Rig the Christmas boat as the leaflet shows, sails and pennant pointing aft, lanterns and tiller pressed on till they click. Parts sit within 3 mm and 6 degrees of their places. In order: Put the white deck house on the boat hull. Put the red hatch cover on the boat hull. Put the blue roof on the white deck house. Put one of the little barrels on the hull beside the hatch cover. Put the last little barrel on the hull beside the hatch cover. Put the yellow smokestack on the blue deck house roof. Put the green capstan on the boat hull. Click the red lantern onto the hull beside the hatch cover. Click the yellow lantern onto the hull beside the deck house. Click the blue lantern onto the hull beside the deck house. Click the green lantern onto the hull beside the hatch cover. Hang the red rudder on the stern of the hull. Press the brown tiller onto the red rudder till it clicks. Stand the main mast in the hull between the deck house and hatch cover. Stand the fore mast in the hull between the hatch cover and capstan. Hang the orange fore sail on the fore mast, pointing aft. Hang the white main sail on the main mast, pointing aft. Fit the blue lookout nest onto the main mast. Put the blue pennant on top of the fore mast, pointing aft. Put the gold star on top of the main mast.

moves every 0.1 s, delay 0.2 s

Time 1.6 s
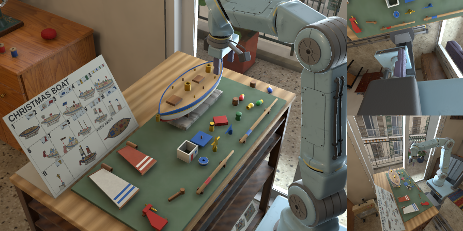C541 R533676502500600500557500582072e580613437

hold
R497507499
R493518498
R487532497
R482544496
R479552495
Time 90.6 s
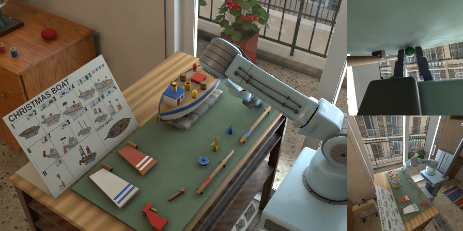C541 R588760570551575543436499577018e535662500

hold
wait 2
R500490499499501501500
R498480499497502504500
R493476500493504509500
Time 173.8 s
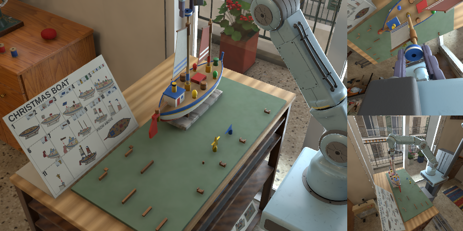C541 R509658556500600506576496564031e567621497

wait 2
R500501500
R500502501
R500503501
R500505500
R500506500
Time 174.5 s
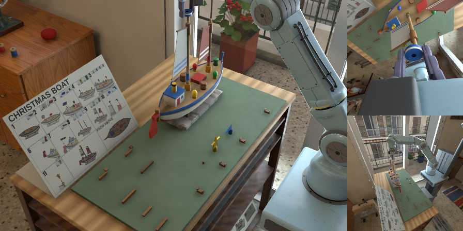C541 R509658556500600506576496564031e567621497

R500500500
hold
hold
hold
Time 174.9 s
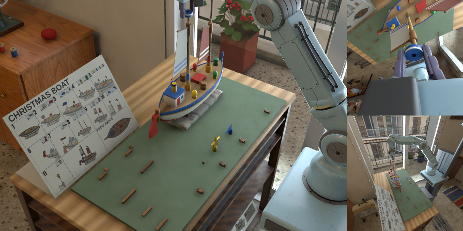C541 R510659556500600507576495564031e567621497

hold
hold
R500499500
R500498500
R500498500
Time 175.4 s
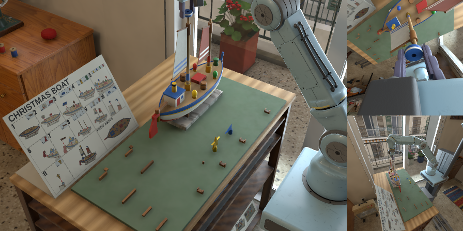C541 R510659556500600506576496564031e567621497

R500498499500501500500
hold
hold
hold
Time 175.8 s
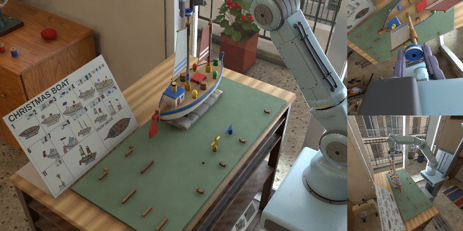C541 R510658556500600506577496564031e567621497

hold
R499501501
R499503501
R500505500
R501505500
R500500500
hold
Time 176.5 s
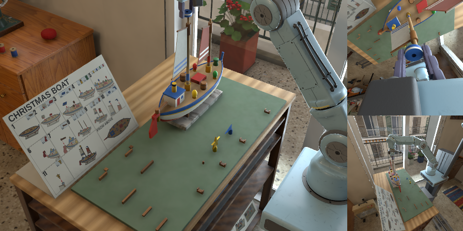C541 R509659556500600506577496564031e567621497

hold
R500500500
hold
hold
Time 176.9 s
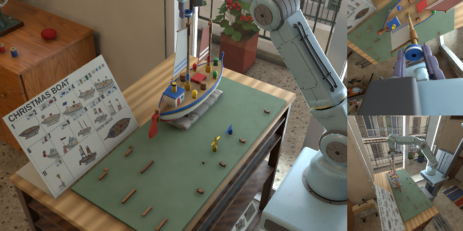C541 R510659556500600506577496564031e567621497

R500499500
R500498500
R500498500
R500498500
hold
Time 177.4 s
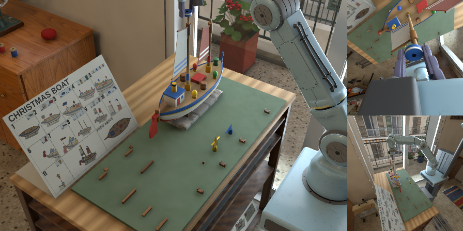C541 R509658556500600506577496564031e567621497

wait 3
R500501500
R501502500
R501504500
R500505500
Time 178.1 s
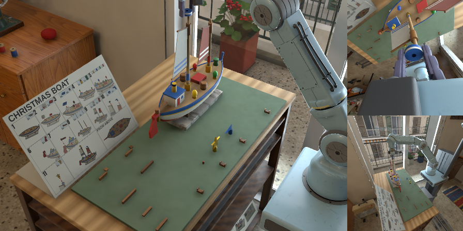C541 R509658556500600506577496564031e567622497

R500500500
hold
hold
hold
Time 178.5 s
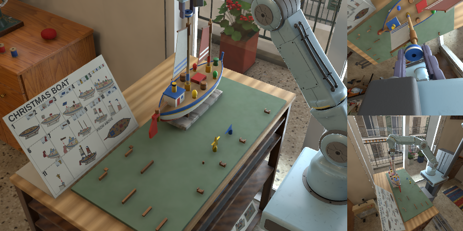C541 R510659556500600507577495564031e567621497

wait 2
R499500500
R499499500
R500498501
R500498500
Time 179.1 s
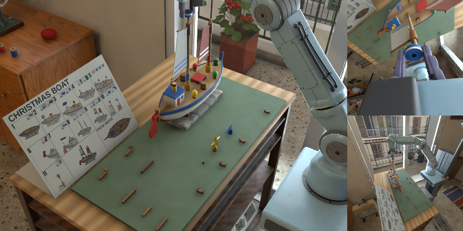C541 R509659556500600506577496564031e567621497

R500498500
hold
hold
hold
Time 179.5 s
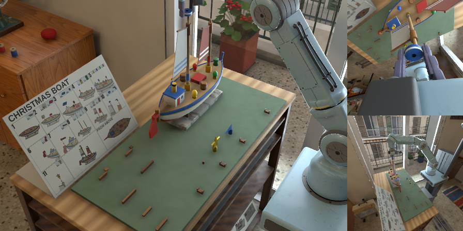C541 R509658556500600506577496564031e567622497

R501500501499500500500
R502500502
R502500503499500501500
R502499502499500501500
hold
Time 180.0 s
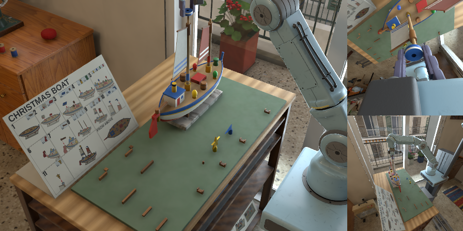C541 R510658557500600506577496564031e567622498

hold
hold
R500501500
R501502500
R501503500500500501500
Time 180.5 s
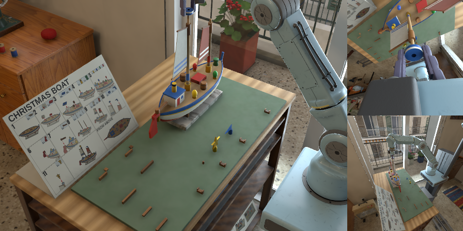C541 R510658557499600505577497564031e567622498

R500504500
R500505500
R500505501
R500505500
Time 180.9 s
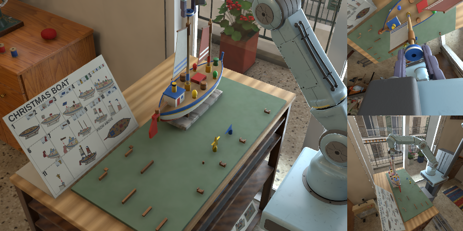C541 R511659557499600505577498564031e568621498

R500506500
R500506500
R500505500
R500505500
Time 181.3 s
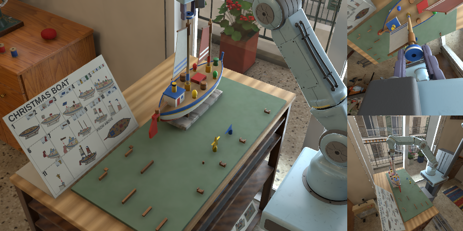C541 R511661557499600505577498564031e568621498

R500506500
R500506500
R500505500
R500505500
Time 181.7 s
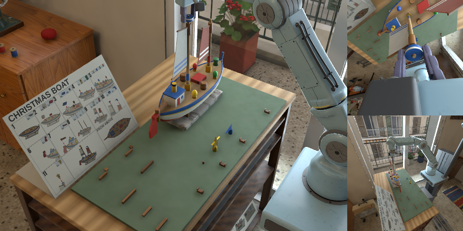C541 R511664558499600505577498564031e568621497

R500505500
R500504500
hold
hold
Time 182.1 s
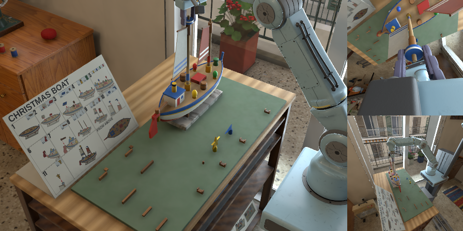C541 R511666558499600505577498564031e569620497

R500501500500500500510
R500500500500500500508
R499500499
R499498499
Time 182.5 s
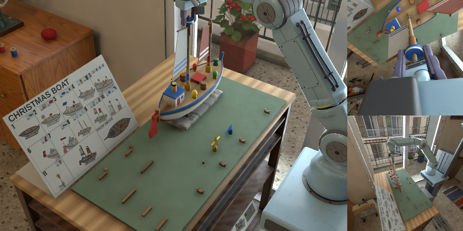C541 R511666557499600505577498564036e569620497

R499487499500499500500
R501477498500498500500
R506478495500496500500
R512488492499493500500
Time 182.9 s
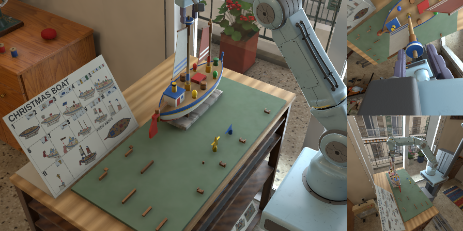C541 R510662557499600505576498564039e568620497

R519505488499489500500
R523521485500485500484
R526530482500482500500
R528534481499479499500
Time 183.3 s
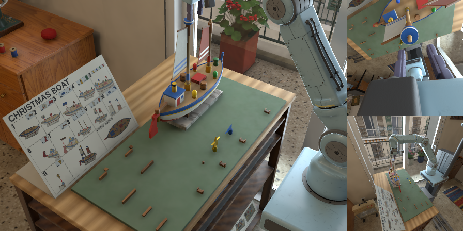C541 R517661553498600504567498574039e573616494

R528536481499477499500
R526537481499476500500
R525538482499476500500
R524537484500476499500
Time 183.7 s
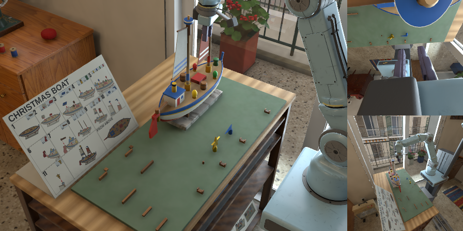C541 R529676545497600502540499592023e584608487

R523537485500475499500
R522537485500475499500
R521539486499475499500
R520539487499475499500
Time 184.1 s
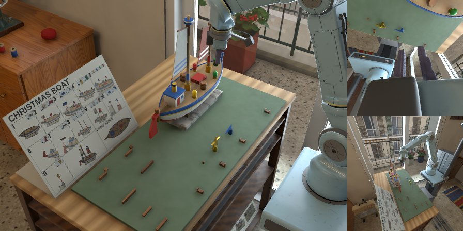C541 R539693538498600501503499600023e591605485

R520541487500475499500
R519540488500476500500
R518542488500476500500
R517543490500477499500
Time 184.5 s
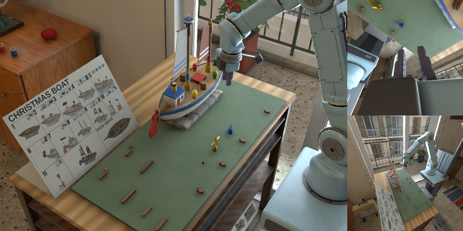C541 R548711532499600500465500594023e592605488

R514546492500477499500
R509547495500479500500
R504546499500482500500
R500543501500484500500
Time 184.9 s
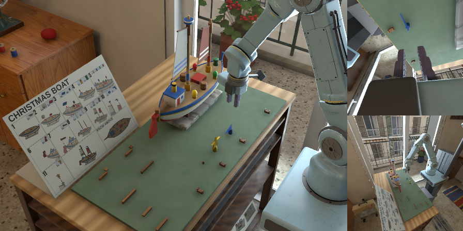C541 R555730528500600499434501575023e589610496

R499537501500488500500
R500528501501493500500
R500516500501496500500
hold
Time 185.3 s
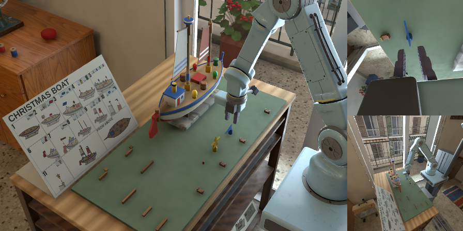C541 R555748528500600499420501560023e581621509

hold
hold
hold
R500508501500501500500
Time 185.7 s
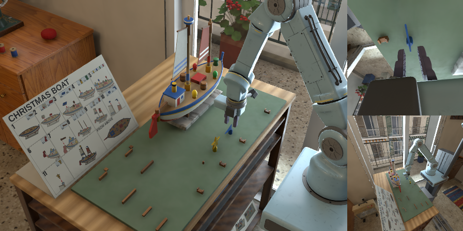C541 R555751528500600500418501558023e578623510

R501516501
R500520501
R500518500
R500513500
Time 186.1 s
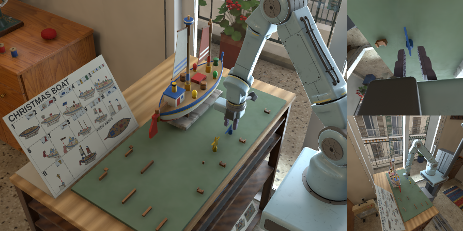C541 R555755528500600499419501558023e576626512

R499507500
R499503500
hold
hold
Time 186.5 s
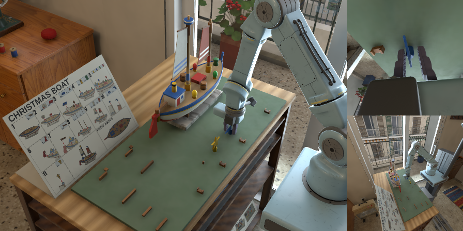C541 R555760528500600499419501559023e573630515

R500500500500500500484
hold
hold
hold
hold
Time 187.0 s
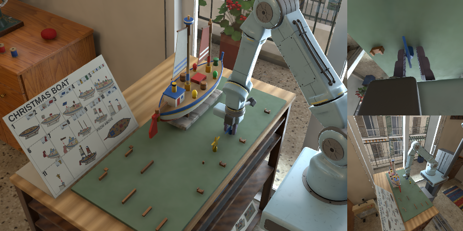C541 R555760528500600499419501559016e572631515

hold
hold
hold
R501486500500500500500
R503472501
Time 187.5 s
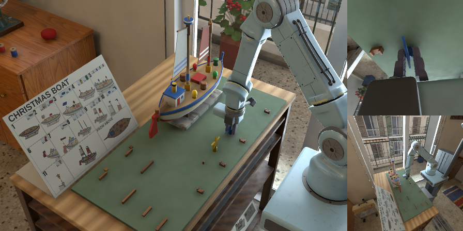C541 R555760528500600500419500558014e572631515

R510459506
R514453514
R513451522
R508451528500500500500
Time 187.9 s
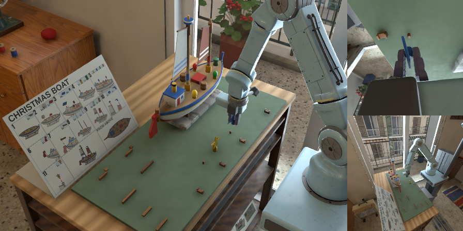C541 R557747530500600500419500558014e580622511

R500450534e524484486
R495447538
R490446540
R488446541501499500500
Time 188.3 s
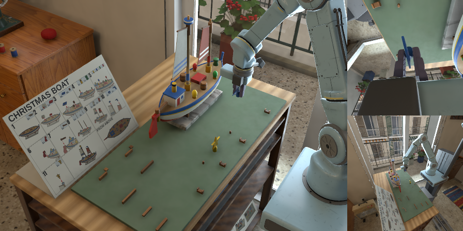C541 R559724543500600500419500558014e596613505

R485447542
R483448542
R481451541
R479454540
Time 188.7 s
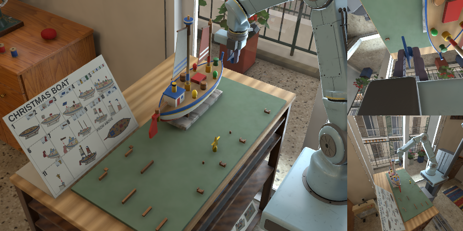C541 R554700561500600501418499557014e599611503

R478460536
R479467532501500499500
R479470529
R480476527
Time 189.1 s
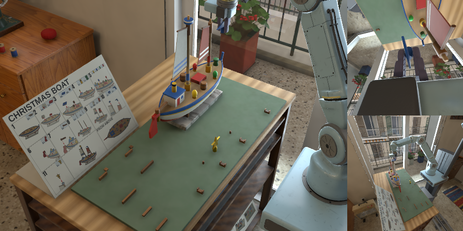C541 R545681577500600501418499557014e594617511

R483485524
R488503516
R494516508
R498513503
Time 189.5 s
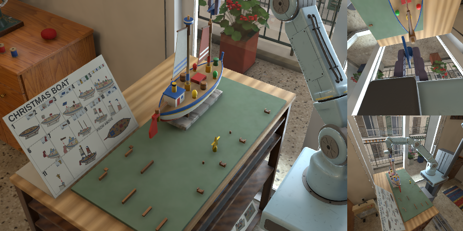C541 R537672588500600502418499558014e585628520

hold
hold
hold
R499502501
R499503501
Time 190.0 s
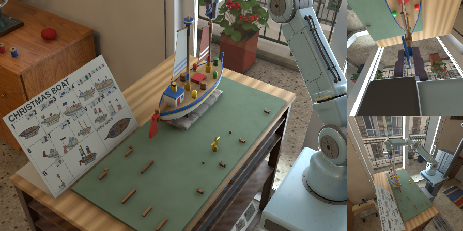C541 R536676589500600502418499557014e583631522

R499504500
R499505500
R500505500
R500505500
